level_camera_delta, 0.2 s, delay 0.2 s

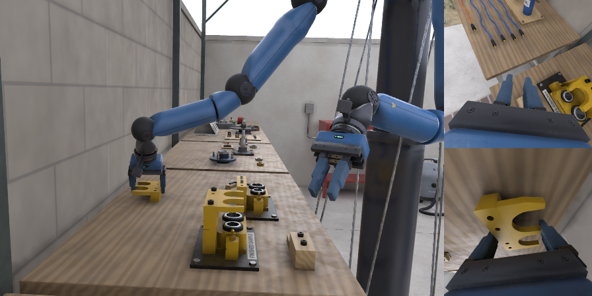R -229 320 1211, -3 90 44, -100 0 -7, 84. L 192 176 688, -43 71 -56, -79 1 62, 25. Base. Camera 348, 0 15 99, 100 -3 0

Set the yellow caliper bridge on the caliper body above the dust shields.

R531463476500459501482 L500500500 B500500500
